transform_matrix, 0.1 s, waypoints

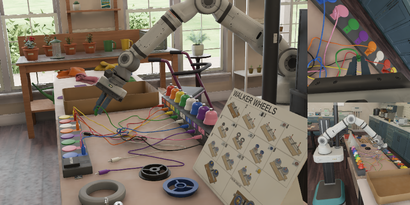R 160 747 912, -5 60 -80, 57 67 47, 11. Base. Camera -1252 827 1302, 95 -20 -26, -22 -97 -4
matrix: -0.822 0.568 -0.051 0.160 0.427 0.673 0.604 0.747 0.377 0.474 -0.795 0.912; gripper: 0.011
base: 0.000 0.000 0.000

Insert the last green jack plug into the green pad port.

matrix: -0.702 0.703 -0.116 0.124 0.507 0.607 0.612 0.751 0.501 0.371 -0.782 0.911; gripper: 0.000
